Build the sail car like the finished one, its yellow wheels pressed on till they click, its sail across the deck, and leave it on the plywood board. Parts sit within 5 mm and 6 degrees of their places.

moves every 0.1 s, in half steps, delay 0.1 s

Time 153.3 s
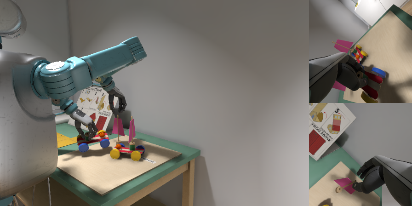C511 R447568548500600496567503574024t515527624i521566625m504566626e474494478 L416592514506597523402501520016t515470624i521441625m504437625e320559520

L497516499468488494500
L497516499472488494500
L500512500479492497500
L500508500487494499500
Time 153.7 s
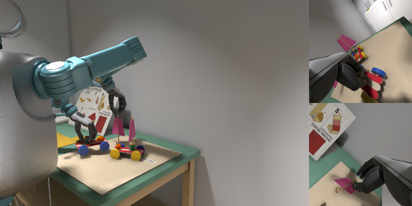C511 R447568548500600496567503574024t515527624i521566625m504566626e474494478 L416596513509600501401509510016t515470624i521441625m504437625e317563517

L500502500494498499500
hold
L500500500500500500500
Lt499477491
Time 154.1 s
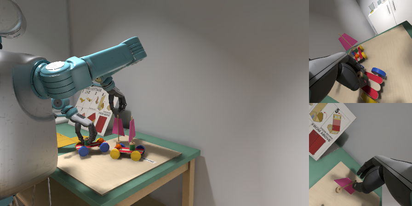C511 R447568548500600496567503574024t515527624i521566625m504566626e474494478 L416597513510599495401510507016t515470624i521441625m504437625e316564517

hold
hold
hold
hold
